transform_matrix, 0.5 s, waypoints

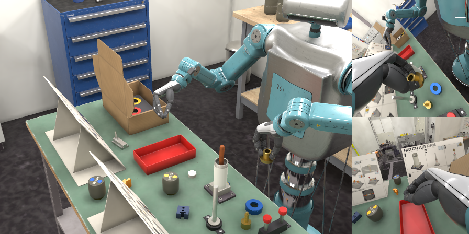R 517 -237 206, 38 65 -66, 87 -50 0, 0, tips 15 42 124, 21 51 126, 4 49 125. L 386 188 249, -1 1 -100, -10 100 1, 18, tips 15 -28 124, 22 -62 125, 4 -61 125. Base. Camera 1166 971 1049, -43 -73 -53, -86 51 -1
right matrix: 0.328 0.867 0.376 0.517 0.568 -0.498 0.655 -0.237 0.755 -0.001 -0.656 0.206; gripper: 0.000; thumb: 0.015 0.042 0.124; index: 0.021 0.051 0.126; middle: 0.004 0.049 0.125
left matrix: -0.995 -0.097 -0.005 0.386 -0.097 0.995 0.008 0.188 0.005 0.008 -1.000 0.249; gripper: 0.018; thumb: 0.015 -0.028 0.124; index: 0.022 -0.062 0.125; middle: 0.004 -0.061 0.125
base: 0.000 0.000 0.000

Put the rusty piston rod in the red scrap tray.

right matrix: 0.293 0.895 0.336 0.510 0.587 -0.446 0.676 -0.214 0.754 -0.001 -0.656 0.205; gripper: 0.003; thumb: 0.015 0.035 0.124; index: 0.021 0.059 0.127; middle: 0.004 0.059 0.126
left matrix: -0.995 -0.097 -0.005 0.386 -0.097 0.995 0.008 0.188 0.004 0.008 -1.000 0.249; gripper: 0.004; thumb: 0.018 -0.040 0.121; index: 0.021 -0.053 0.122; middle: 0.004 -0.059 0.125
